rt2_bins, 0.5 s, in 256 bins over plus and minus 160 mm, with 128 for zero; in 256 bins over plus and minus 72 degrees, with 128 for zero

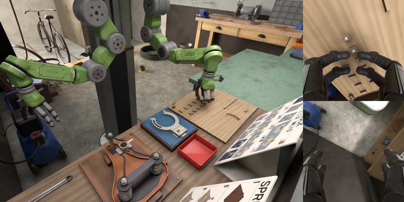R 69 -525 845, 0 0 -100, 87 50 0, 126, tips 18 -74 147, 18 74 147, -18 74 147, -18 -74 147. L 491 160 837, 0 0 -100, 86 -51 0, 13, tips 19 14 131, 18 -14 131, -18 -14 131, -18 14 131. Base. Camera 838 -564 1365, -59 57 -58, 69 72 1

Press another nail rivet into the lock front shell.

0 128 128 128 128 128 128 0 128 128 128 128 128 128 128 128 128 128 128 128 128 128 121 128 128 128 230 128 128 128 128 128 128 128 127 129 128 129 128 128 128 128
